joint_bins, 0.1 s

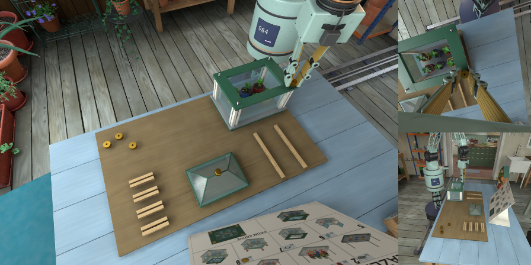R joints -32 27 129 0 24 -8, 513 298 180, 0 0 -100, -64 77 0, 24. Torso joints 167. Base. Camera 1099 393 680, -37 -34 -86, -66 75 -1

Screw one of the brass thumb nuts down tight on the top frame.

129 127 128 131 128 134 28 128 128 128 128
